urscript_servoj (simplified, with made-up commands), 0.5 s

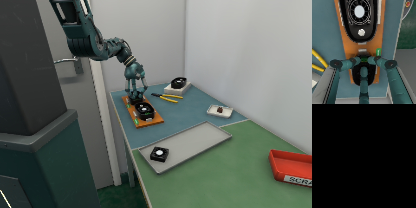R joints -5 14 72 -40 -90 -84, 455 -36 861, 0 0 -100, -2 100 0, 22, tips 0 -19 152, 17 10 152, -17 10 152. Torso joints 834. Base. Camera -333 -347 1210, 87 23 -43, 24 -97 -4
servoj([-0.0933, 0.2434, 1.2575, -0.6963, -1.5647, -1.4649])
rq_move(217)
set_thumb([0.000, -0.019, 0.152])
set_index([0.017, 0.010, 0.152])
set_middle([-0.017, 0.010, 0.152])
set_torso([0.834])
set_base([0.000, 0.000, 0.0000])

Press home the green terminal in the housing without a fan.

servoj([-0.0957, 0.2522, 1.2357, -0.6944, -1.5767, -1.4309])
rq_move(237)
set_thumb([0.000, -0.012, 0.152])
set_index([0.012, 0.007, 0.152])
set_middle([-0.010, 0.006, 0.152])
